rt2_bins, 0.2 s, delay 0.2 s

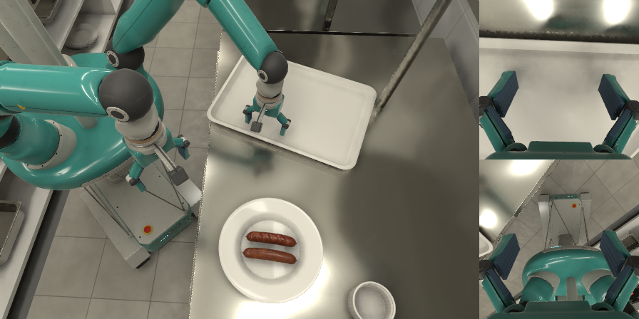R 504 41 208, 0 0 -100, 0 -100 0, 96. L 483 374 21, 0 0 -100, -92 -40 0, 96. Camera 826 -35 778, -36 32 -87, 67 74 -1

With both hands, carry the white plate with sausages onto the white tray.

0 128 128 128 128 128 128 0 133 121 126 128 128 130 0
